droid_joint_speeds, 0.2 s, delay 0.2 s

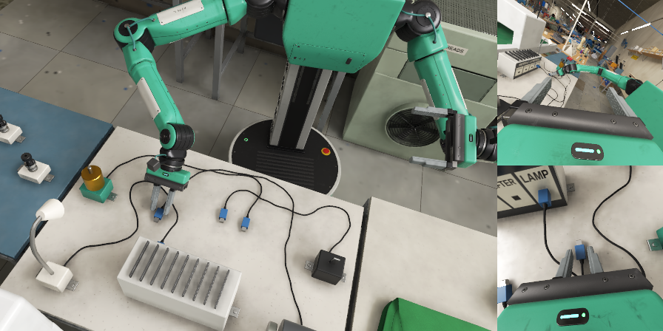R joints 52 64 -65 101 -141 57 58, 673 -437 27, 64 -12 -76, -20 -98 0, 29. L joints 49 30 -13 98 -61 80 -21, 587 150 374, -6 -100 -8, -94 3 35, 110. Torso joints 588. Camera 1196 -248 993, -59 4 -80, -9 99 11

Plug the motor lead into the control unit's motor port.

[0.00, 0.00, 0.00, 0.00, 0.00, 0.00, 0.00, 0.74, 0.00, 0.00, 0.00, 0.00, 0.00, 0.00, 0.00, 0.00, 0.000]
